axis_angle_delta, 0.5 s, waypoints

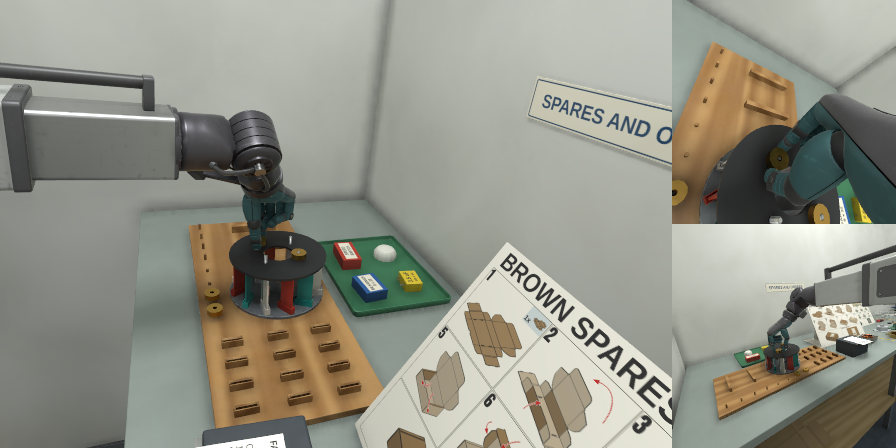R 707 49 959, 0 -1 -100, 58 81 -1, 9, tips 15 27 122, 15 65 123, 6 36 86, -9 32 78, -18 32 70. Base. Camera 439 -605 1335, 49 76 -43, 86 -50 9

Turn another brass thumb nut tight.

position: -0.1 0.0 0.0; rotation: 0.01 0.00 -1.00 62.4; gripper: 0.0; thumb: 0.2 1.7 -0.5; index: 0.2 -1.3 -0.2; middle: 0.0 -0.3 -0.7; ring: 0.0 -0.2 -0.7; little: 0.2 -0.2 -0.7
base: 0.0 0.0 0.0
